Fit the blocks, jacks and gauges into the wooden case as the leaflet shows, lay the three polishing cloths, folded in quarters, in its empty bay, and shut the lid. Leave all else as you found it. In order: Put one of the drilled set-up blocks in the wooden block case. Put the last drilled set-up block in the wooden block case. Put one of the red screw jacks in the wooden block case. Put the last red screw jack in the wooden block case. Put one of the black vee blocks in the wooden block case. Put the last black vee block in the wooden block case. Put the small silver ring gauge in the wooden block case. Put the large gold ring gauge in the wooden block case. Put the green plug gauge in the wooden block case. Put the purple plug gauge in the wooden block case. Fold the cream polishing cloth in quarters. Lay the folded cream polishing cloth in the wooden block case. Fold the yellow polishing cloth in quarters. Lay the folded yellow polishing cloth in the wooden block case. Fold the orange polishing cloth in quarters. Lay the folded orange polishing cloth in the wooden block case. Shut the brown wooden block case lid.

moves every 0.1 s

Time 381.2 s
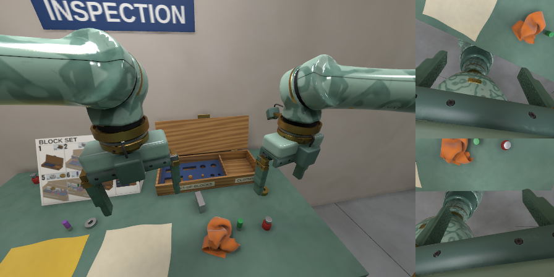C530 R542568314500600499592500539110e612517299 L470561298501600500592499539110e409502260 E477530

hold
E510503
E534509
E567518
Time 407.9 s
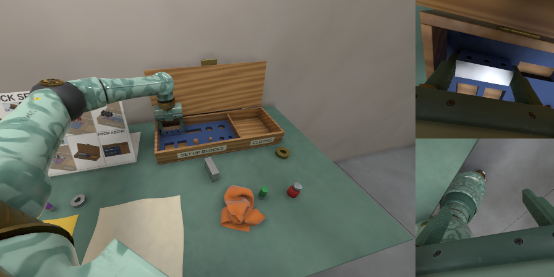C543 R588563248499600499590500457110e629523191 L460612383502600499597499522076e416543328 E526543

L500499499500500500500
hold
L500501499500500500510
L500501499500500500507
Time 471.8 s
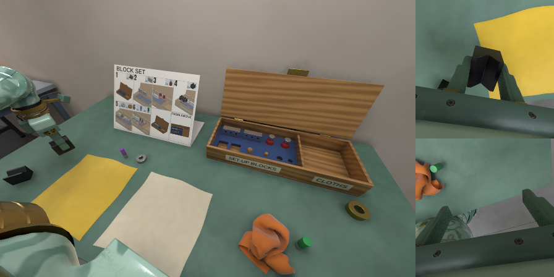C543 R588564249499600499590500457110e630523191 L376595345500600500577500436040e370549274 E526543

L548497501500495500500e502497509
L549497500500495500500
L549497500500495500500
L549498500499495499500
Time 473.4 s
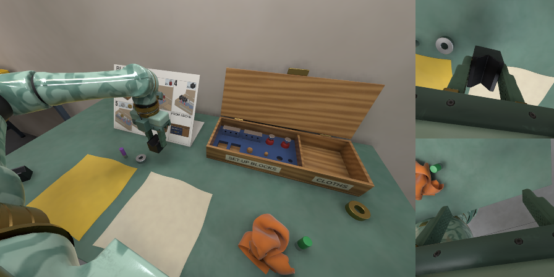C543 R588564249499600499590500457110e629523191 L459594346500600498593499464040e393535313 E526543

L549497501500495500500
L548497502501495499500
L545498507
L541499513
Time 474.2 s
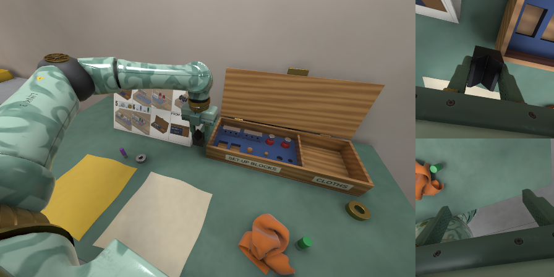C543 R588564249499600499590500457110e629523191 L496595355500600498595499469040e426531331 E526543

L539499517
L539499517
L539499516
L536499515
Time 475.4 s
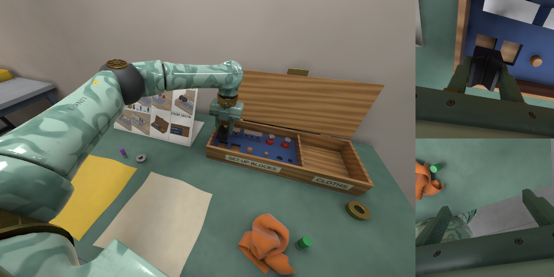C543 R588564249499600499590500457110e629523191 L516599365500600498595500469040e453535333 E526543

L500517502
L500515500
L499514499
L499513499
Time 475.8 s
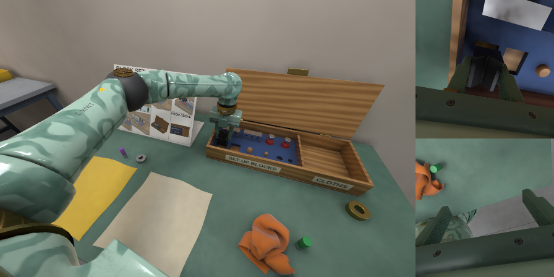C543 R588564249499600499590500457110e629523191 L516606365500600499595500469040e453539333 E526543

L499508499
hold
hold
L500497499
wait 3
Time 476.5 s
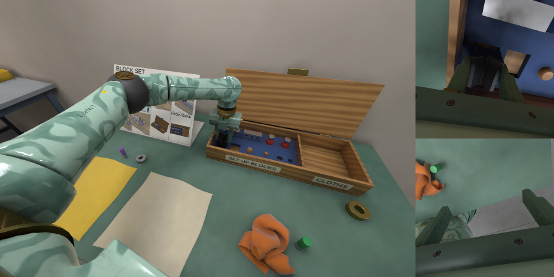C543 R588564248499600499590500457110e629523191 L516608365500600499595500469040e453541333 E526543

L499497499
hold
hold
hold
L500500499
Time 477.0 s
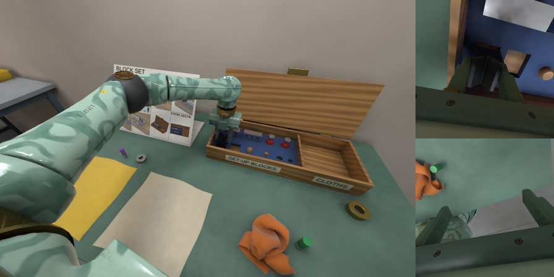C543 R588564248499600499590500457110e629523191 L516608365500600499595500469040e453540333 E526543

L500502499
L500503499
L500502499500499499500
hold
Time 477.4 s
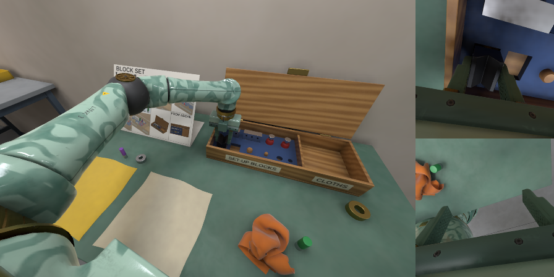C543 R588564248499600499590500457110e629523191 L516610365501600499595499470040e453542333 E526543

L499498500500500500500
hold
hold
L500499499
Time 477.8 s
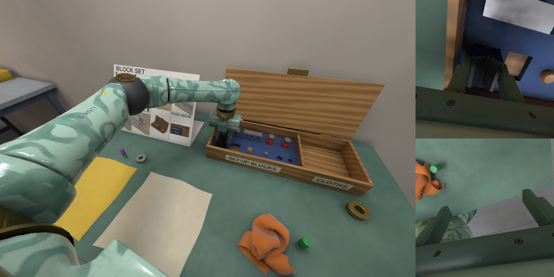C543 R588564249499600499590500457110e629523191 L516610365501600499595499470040e453542333 E526543

L500500499
L499501499
L499501499500501500500
hold
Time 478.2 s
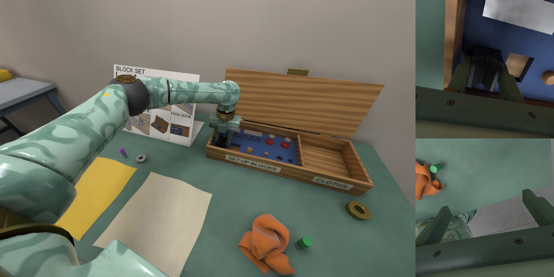C543 R588564248499600499590500457110e629523191 L516612365501600499595499469040e453543333 E526543

L500499499
hold
hold
L500499499
L500502499e501500500
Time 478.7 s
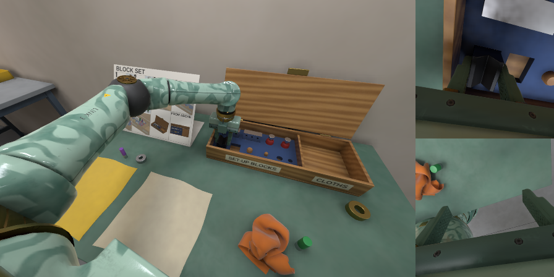C543 R588564248499600499590500457110e629523191 L516612365501600499595499469040e454543333 E526543

L500503499e501500500
L500502499
hold
L499499499500500499500
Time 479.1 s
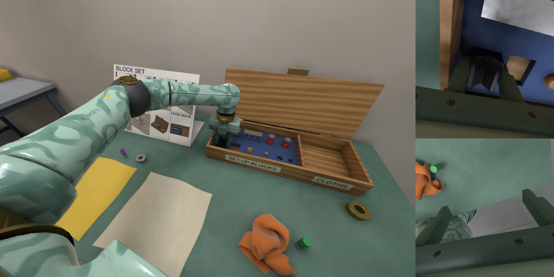C543 R588563248499600499590500457110e629523191 L516614365501600499595499469040e454543333 E526543

hold
hold
L500499499500500500510
L500499499500500500506
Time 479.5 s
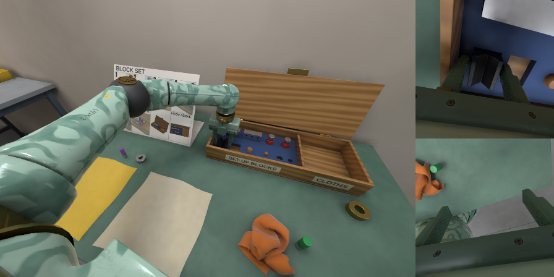C543 R588563248499600499590500457110e629523191 L516614365502600499595498469049e453543333 E526543

hold
hold
hold
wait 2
L500492499
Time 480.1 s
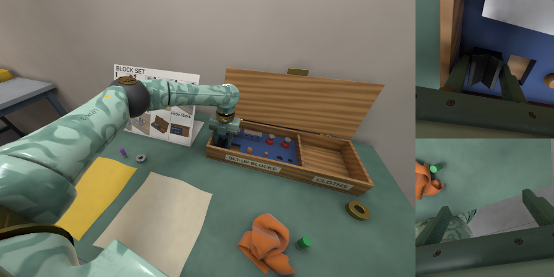C543 R588563248499600499590500457110e629523191 L516614365501600499595498469046e453543333 E526543

L500485500
L500482500
L500482500
L500482499
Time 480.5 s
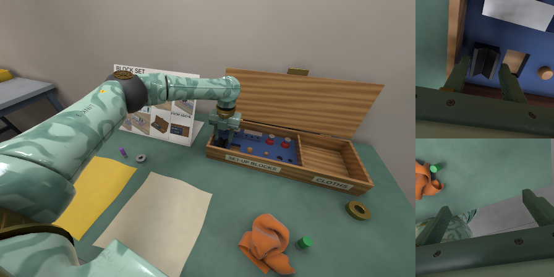C543 R588563248499600499590500457110e629523191 L517607365502600499595498469046e453540333 E526543

L498482499500500501503
L490482495
L482482491
L478482489
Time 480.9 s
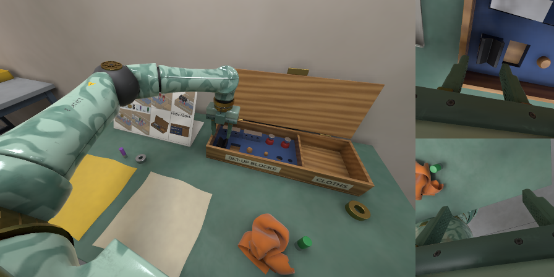C543 R588564248499600499590500457110e629523191 L513599363501600500595499469049e447535333 E526543

L475484489
L466490490499503500500
L455496490499505500504
L449499490499506500500
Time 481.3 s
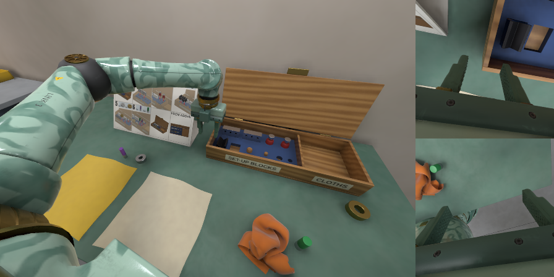C543 R588564248499600499590500457110e629523191 L498595359501600500594499466053e431532332 E526543

L448499490500507500500
L449499490500507501500
L449500490499506501500
L449500490499506501500
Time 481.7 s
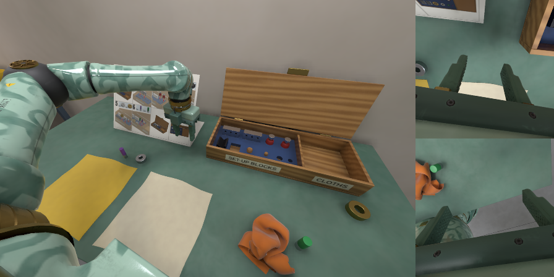C543 R588563248499600499590500457110e629523191 L476595355501600500590499457053e411534325 E526543

L449500490499507500504
L449500490499507500500
L448500489499507501503
L449499490499507501500
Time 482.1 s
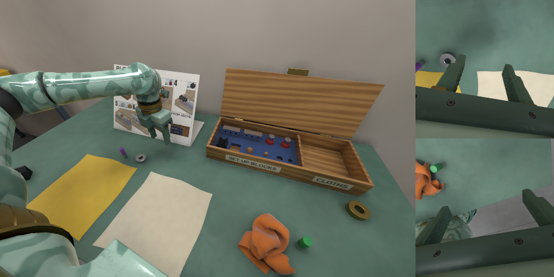C543 R588563248499600499590500457110e629523191 L455595351501600500585499448058e393537313 E526543

L449499490500506501500
L449500490500506501500
L449500489499507501503
L449500490499507500500
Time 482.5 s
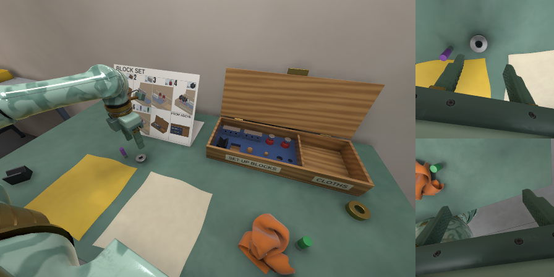C543 R588563248499600499590500457110e629523191 L433595346500600500580499440061e380540298 E526543

L449500490500507500500
L449500490500506501500e484509464
L449499489499506501500e487511466
L450499490499507501500e490511468
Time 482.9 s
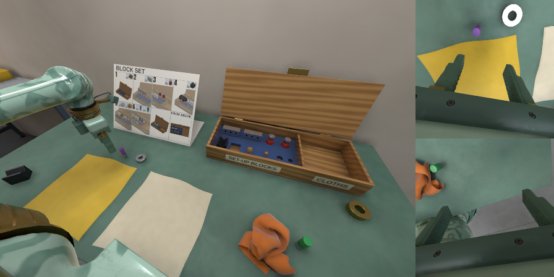C543 R588563248499600499590500457110e629523191 L411594342501600500573499432061e372543282 E526543

L449500490500507500504e492511468
L450500490500506500500e494510472
L450499490500506501500e495508475
L450499490500507501500e497509478
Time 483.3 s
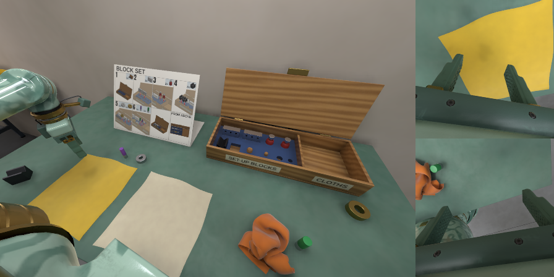C543 R588563249499600499590500457110e629523191 L390595338501600500566499425065e369548270 E526543

L450500490500506501500e498509481
L450500490500506501500e499508485
L449499490500507501504e500509488
L450499490500507501500e500507493
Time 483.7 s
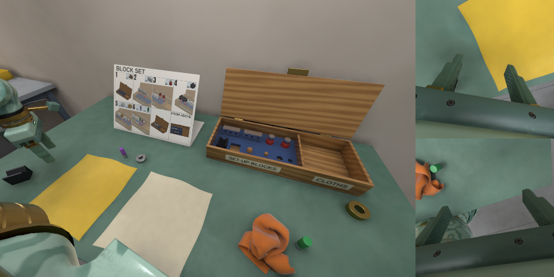C543 R588563248499600499590500457110e629523191 L368595334500600500558500419067e368552263 E526543

Re499498499 L450499490500506501503e502507497
L450499491500506501500e501506502
L451500491500506500500e502506505
L457506492
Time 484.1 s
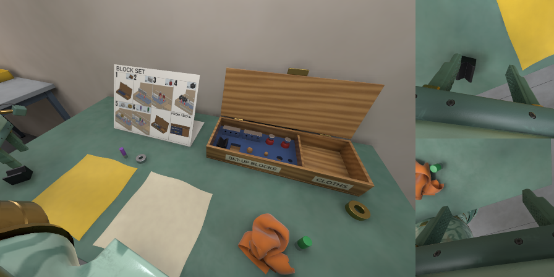C543 R588564249499600499590500457110e629523191 L346595330501600500550499413070e369555263 E526543

L465512495
L468516497
L470515497
L481509498
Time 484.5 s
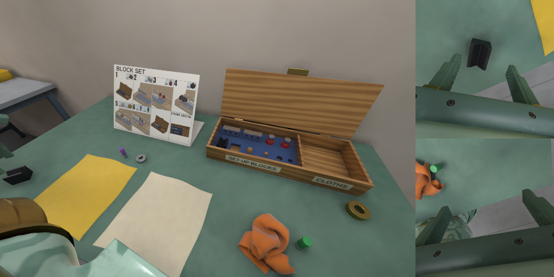C543 R588564249499600499590500457110e629523191 L332602327501600499549499413070e369557268 E526543

L493502500
hold
hold
hold
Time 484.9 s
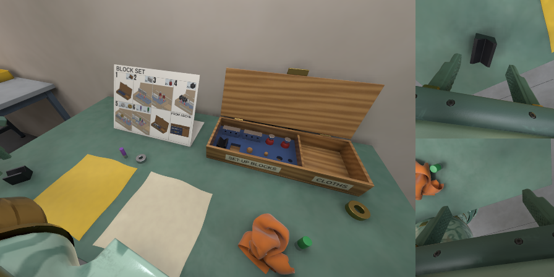C543 R588564249499600499590500457110e629523191 L330602328500600500549500413070e369557268 E526543

hold
L500508501500501500495e503508501
L500517502500501500490e503509502
L500521503500501500500
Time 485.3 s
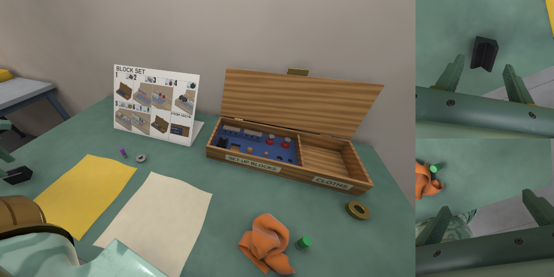C543 R588564249499600499590500457110e629523191 L330607328500600500548500413060e370559269 E526543

L499520503
L500517501
L500515500501500500496
L500514500
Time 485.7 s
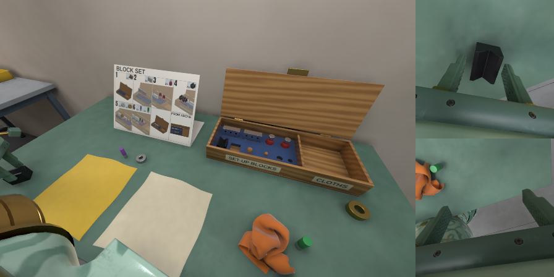C543 R588564249499600499590500457110e629523191 L330615329500600500548500412056e371561269 E526543

L500513499
L500507499
L500502500
hold
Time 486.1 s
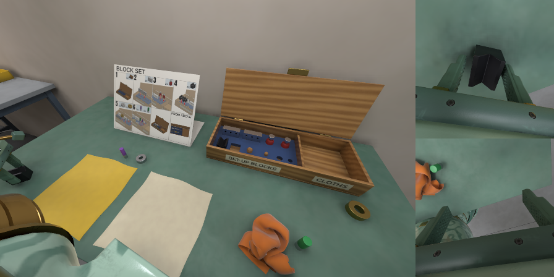C543 R588564249499600499590500457110e629523191 L330618329500600500548500412056e371562269 E526543

L500499500500500501460
L500499500500500501460
L500500500500500500461
hold
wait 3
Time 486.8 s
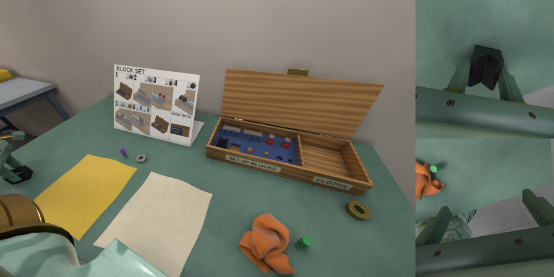C543 R588564249499600499590500457110e629523191 L330618329499600500548501412040e371562269 E526543

hold
hold
L500501499
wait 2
L500491499
L500481500e499497501
L501475501
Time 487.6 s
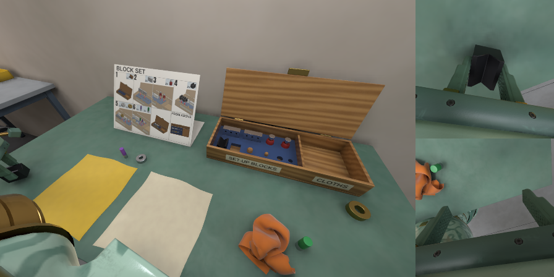C543 R588563248499600499590500457110e630523191 L330613329500600500548500412040e371562269 E526543

L503472501
L511470501500498500500
L520470503500496500500
L525470504500495499500
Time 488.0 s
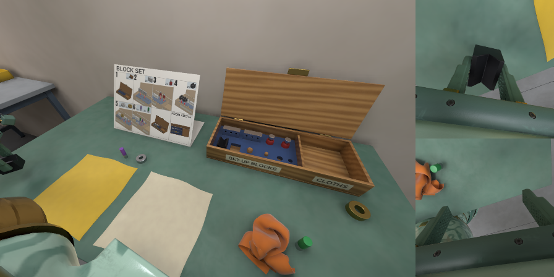C543 R588563249499600499590500457110e629523191 L336601330499600500552501414040e370558267 E526543

L528472504499495499500
L537481504499494499500e498493492
L546492504500494500500e498497491
L550497505500493500500e499498491
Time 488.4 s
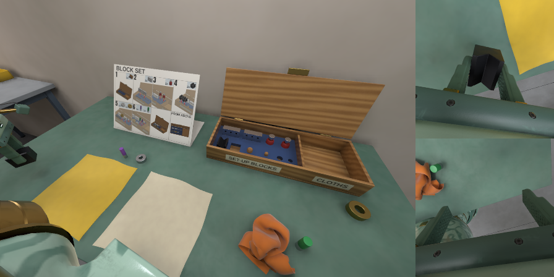C543 R588563248499600499590500457110e629523191 L353595331499600500559500419040e369555263 E526543

L551498505500493499500
L552498504500493499500
L551498504500493499500
L551497504500493499500e500493509
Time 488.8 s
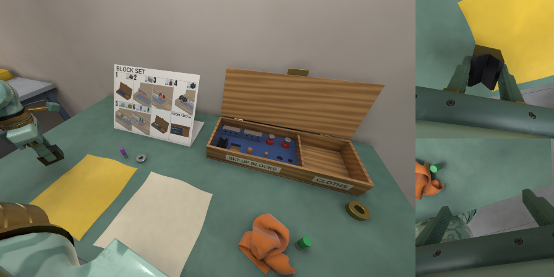C543 R588564249499600499590500457110e629523191 L375595333500600500567500426040e368552262 E526543

L552498504500493499500e500494511
L551498505500493499500e501492515
L552498505499493499500e502490521
L552497504500493500500e503490523
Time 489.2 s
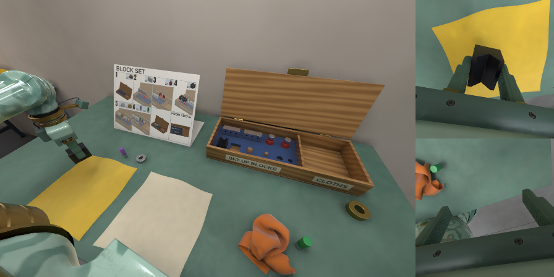C543 R588563249499600499590500457110e629523191 L396595335500600499574499433040e368548269 E526543

L551498504500493500500e504490525
L552497504500493499500e507490529
L552497504500493499500e509490533
L551498504500493500500e512491534
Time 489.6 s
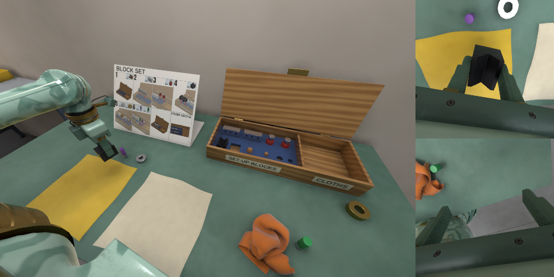C543 R588564248499600499590500457110e629523191 L418594337500600499581499441040e371544281 E526543

L551498504500493500500
L551497504500493499500
L552497504500493499500
L551497504500493500500
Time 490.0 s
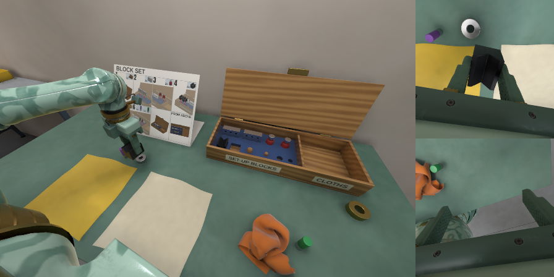C543 R588563248499600499590500457110e629523191 L440594339501600498587499450040e379540297 E526543

L551497505501493500500
L551497505501493499500
L551497504500493499500e535489535
L551497504500493499500
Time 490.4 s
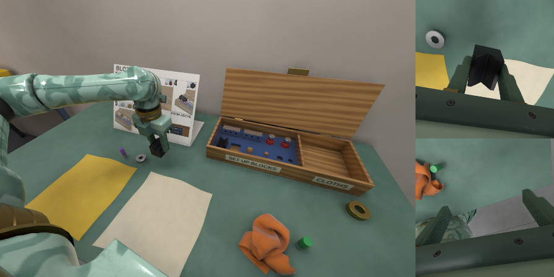C543 R588563248499600499590500457110e629523191 L462594341501600498591499459040e393536313 E526543

L551497505501493500500
L552497504501493500500
L551497505500494499500
L548498509500496499500
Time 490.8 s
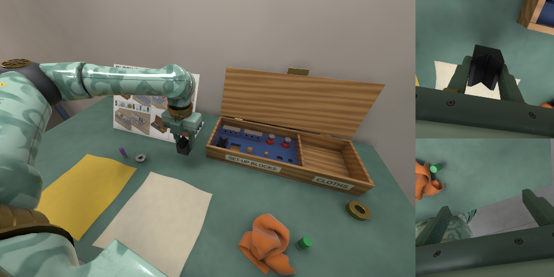C543 R588563248499600499590500457110e629523191 L484594343501600498595499468040e411532325 E526543

L545499513
L543499515
L542498516501500499500
L543498516
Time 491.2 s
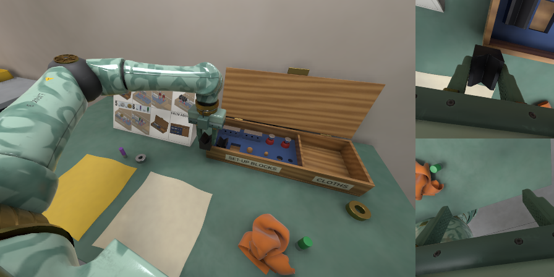C543 R588563248499600499590500457110e629523191 L502594350501600498595499468040e430532332 E526543

L543498516
L543499515
L543499515
L543498516
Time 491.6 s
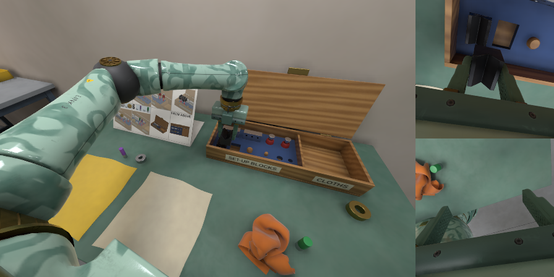C543 R588563248499600499590500457110e629523191 L520595356501600498595498469040e450534333 E526543

L539498515
L525498509
L509497503
hold
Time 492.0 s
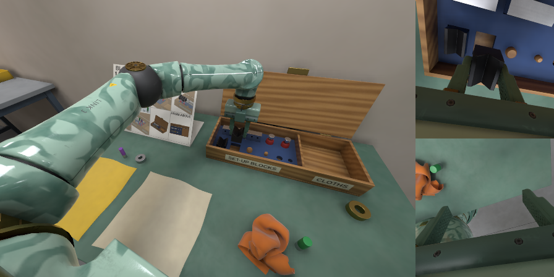C543 R588563248499600499590500457110e629523191 L529595359501600498595498469040e463535331 E526543

hold
hold
hold
L500497500
hold
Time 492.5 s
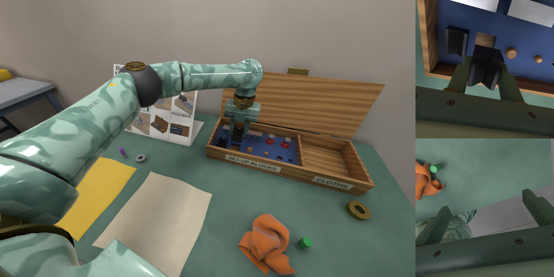C543 R588563248499600499590500457110e629523191 L529595360501600499595498469040e463535331 E526543

L500497500
hold
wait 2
L499502500
L499507501
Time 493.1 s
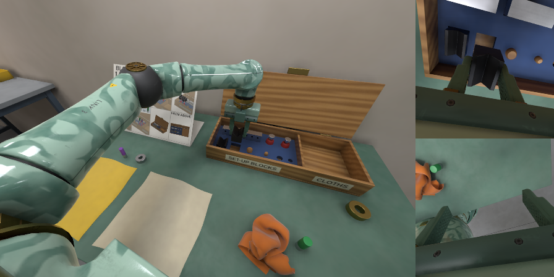C543 R588563248499600499590500457110e629523191 L529596360501600499595498469040e463536331 E526543

L499510501
L499510500
L499511500
L500513499
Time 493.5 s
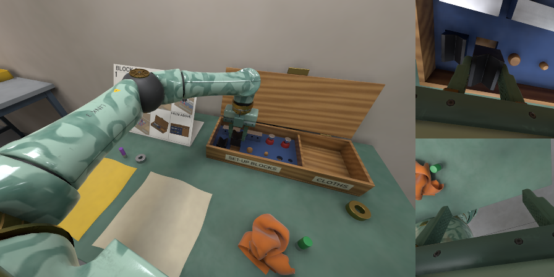C543 R588563248499600499590500457110e629523191 L529602361501600498595498469040e463539331 E526543

L500515499
L499514499
L499507499
hold
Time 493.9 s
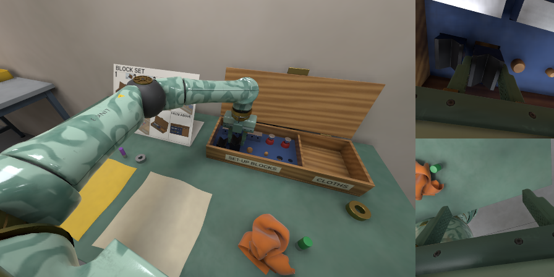C543 R588563248499600499590500457110e629523191 L529607360501600499595498469040e464542331 E526543

hold
L500498499
hold
hold
hold
L499498499
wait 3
L500499499
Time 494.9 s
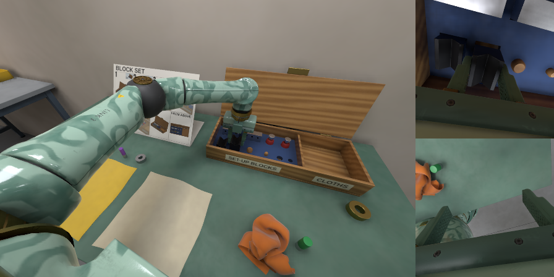C543 R588563248499600499590500457110e629523191 L529608360501600499595498469040e463543331 E526543

L500501499501499500500
L500502499
L500501499
hold
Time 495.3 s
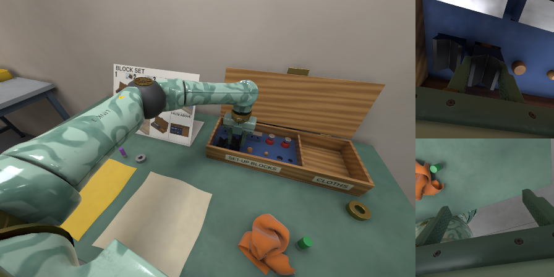C543 R588563248499600499590500457110e629523191 L529609360501600499595498470040e464543331 E526543

hold
L499498500
hold
hold
L500499499
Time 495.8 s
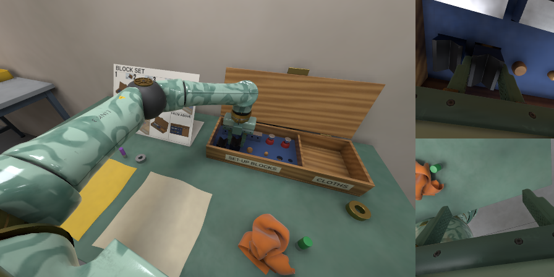C543 R588563248499600499590500457110e629523191 L529610360501600499595499469040e464543331 E526543

L500501499500500501500
L500502500
L499502500
hold
